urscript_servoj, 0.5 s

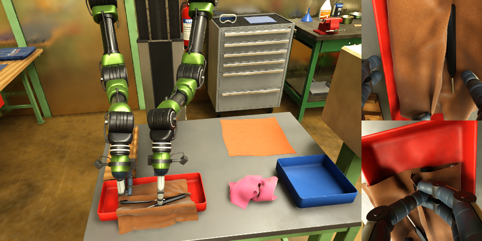R joints -16 36 58 -13 -51 -161, 750 -60 893, 9 0 -100, -100 -1 -9, 0, tips 0 0 141, 12 3 144, -12 3 144. L joints -15 34 63 -10 -58 -154, 719 49 889, 0 -12 -99, 99 10 -1, 113, tips 0 66 145, 12 -64 146, -12 -64 146. Torso joints 658. Base. Camera 1353 162 1560, -84 -4 -54, -3 100 -4
servoj([-0.2709, 0.6361, 1.0184, -0.2349, -0.8920, -2.8108]) # right
rq_move(255) # right
set_thumb([0.000, 0.000, 0.141]) # right
set_index([0.012, 0.003, 0.144]) # right
set_middle([-0.012, 0.003, 0.144]) # right
servoj([-0.2631, 0.5928, 1.0995, -0.1673, -1.0135, -2.6945]) # left
rq_move(27) # left
set_thumb([0.000, 0.066, 0.145]) # left
set_index([0.012, -0.064, 0.146]) # left
set_middle([-0.012, -0.064, 0.146]) # left
set_torso([0.658])
set_base([0.000, 0.000, 0.0000])

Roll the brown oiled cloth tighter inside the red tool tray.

set_thumb([0.000, 0.012, 0.134]) # right
set_index([0.012, -0.008, 0.138]) # right
set_middle([-0.012, -0.009, 0.138]) # right
servoj([-0.2645, 0.5974, 1.0503, -0.1703, -0.9791, -2.6856]) # left
rq_move(29) # left
set_thumb([0.000, 0.065, 0.145]) # left
set_index([0.012, -0.065, 0.146]) # left
